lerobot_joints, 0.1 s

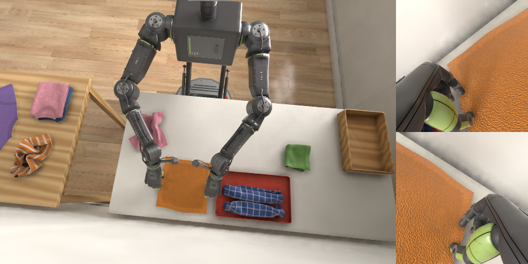R joints 76 23 -85 56 57 -51 49, 689 -153 16, 0 10 -100, 100 -6 0, 18, tips 15 24 124, 15 70 125, 6 44 74, -10 41 65, -22 39 59. L joints 74 11 -79 46 54 -51 40, 701 76 17, 1 -8 -100, -100 6 -1, 18, tips 15 -23 124, 15 -70 125, 6 -43 74, -10 -40 66, -21 -39 59. Torso joints 369. Base. Camera 751 34 1125, -29 -3 -96, -10 99 0
{"right_j1.pos": 75.7, "right_j2.pos": 22.9, "right_j3.pos": -85.4, "right_j4.pos": 56.5, "right_j5.pos": 56.5, "right_j6.pos": -51.0, "right_j7.pos": 49.0, "right_grip.pos": 18, "right_thumb_x.pos": 14.8, "right_thumb_y.pos": 24.5, "right_thumb_z.pos": 123.9, "right_index_x.pos": 15.1, "right_index_y.pos": 70.1, "right_index_z.pos": 124.6, "right_middle_x.pos": 5.7, "right_middle_y.pos": 44.0, "right_middle_z.pos": 74.3, "right_ring_x.pos": -10.3, "right_ring_y.pos": 40.6, "right_ring_z.pos": 65.4, "right_little_x.pos": -21.8, "right_little_y.pos": 39.5, "right_little_z.pos": 59.2, "left_j1.pos": 73.9, "left_j2.pos": 11.0, "left_j3.pos": -79.1, "left_j4.pos": 45.8, "left_j5.pos": 54.1, "left_j6.pos": -50.6, "left_j7.pos": 39.7, "left_grip.pos": 19, "left_thumb_x.pos": 14.7, "left_thumb_y.pos": -23.3, "left_thumb_z.pos": 124.4, "left_index_x.pos": 14.6, "left_index_y.pos": -70.4, "left_index_z.pos": 124.7, "left_middle_x.pos": 6.3, "left_middle_y.pos": -43.2, "left_middle_z.pos": 74.4, "left_ring_x.pos": -9.8, "left_ring_y.pos": -40.3, "left_ring_z.pos": 66.3, "left_little_x.pos": -21.4, "left_little_y.pos": -39.5, "left_little_z.pos": 59.1, "t1.pos": 369.3, "forward.pos": 0.0, "left.pos": 0.0, "turn_left.pos": 0.0}

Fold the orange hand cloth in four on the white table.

{"right_j1.pos": 75.4, "right_j2.pos": 22.7, "right_j3.pos": -85.8, "right_j4.pos": 56.6, "right_j5.pos": 55.4, "right_j6.pos": -51.1, "right_j7.pos": 50.3, "right_grip.pos": 0, "right_thumb_x.pos": 17.4, "right_thumb_y.pos": 51.1, "right_thumb_z.pos": 115.8, "right_index_x.pos": 18.7, "right_index_y.pos": 44.9, "right_index_z.pos": 116.9, "right_middle_x.pos": 6.7, "right_middle_y.pos": 44.0, "right_middle_z.pos": 71.8, "right_ring_x.pos": -10.3, "right_ring_y.pos": 40.6, "right_ring_z.pos": 62.4, "right_little_x.pos": -20.8, "right_little_y.pos": 39.5, "right_little_z.pos": 56.2, "left_j1.pos": 73.6, "left_j2.pos": 10.9, "left_j3.pos": -79.3, "left_j4.pos": 45.4, "left_j5.pos": 54.1, "left_j6.pos": -50.3, "left_j7.pos": 39.0, "left_grip.pos": 13, "left_thumb_x.pos": 14.8, "left_thumb_y.pos": -28.1, "left_thumb_z.pos": 124.4, "left_index_x.pos": 14.8, "left_index_y.pos": -67.3, "left_index_z.pos": 124.9, "left_middle_x.pos": 6.2, "left_middle_y.pos": -43.2, "left_middle_z.pos": 74.5, "left_ring_x.pos": -9.8, "left_ring_y.pos": -40.4, "left_ring_z.pos": 66.4, "left_little_x.pos": -20.8, "left_little_y.pos": -39.5, "left_little_z.pos": 58.3, "t1.pos": 369.0, "forward.pos": 0.1, "left.pos": -0.1, "turn_left.pos": 0.0}
